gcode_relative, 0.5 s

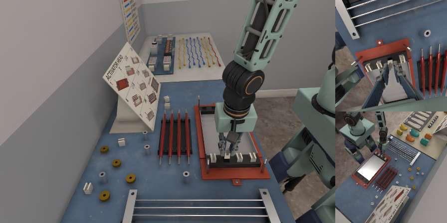R 316 -8 77, 0 -18 -98, 100 -1 0, 16. Base. Camera 451 459 564, 8 -82 -57, -100 -4 -8

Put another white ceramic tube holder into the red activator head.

G91 G1 X-0.5 Y0.9 Z-15.2 A0.3 B0.7 C0.5 S8.3
